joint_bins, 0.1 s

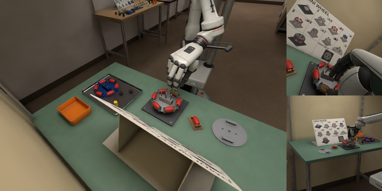R joints -26 -17 125 -70 55 65, 553 93 110, 24 -11 -96, 89 -37 27, 33, tips 21 39 176, 34 94 178, 9 93 178, -14 57 94, -31 55 84. Torso joints 299. Camera 1068 232 555, -59 -40 -71, -52 85 -5

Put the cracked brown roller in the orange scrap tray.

128 128 129 128 128 129 63 128 128 128 128 128 128 128 128 128 128 128 128 128 128 128 128
